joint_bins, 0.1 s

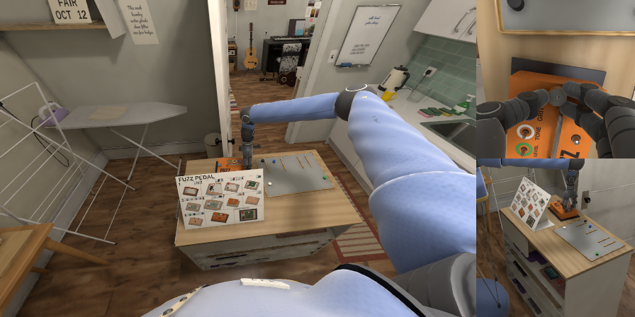R joints 86 28 -110 86 -67 -2 -31, 821 -157 81, 0 0 -100, -100 2 0, 15, tips 0 -20 175, 15 18 177, -15 17 177. Torso joints 872. Base. Camera 138 -16 867, 68 -9 -73, -13 -99 0

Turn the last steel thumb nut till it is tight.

131 127 123 129 131 130 96 31 128 128 128 128 128 128 128 128 128 128 128 128 128
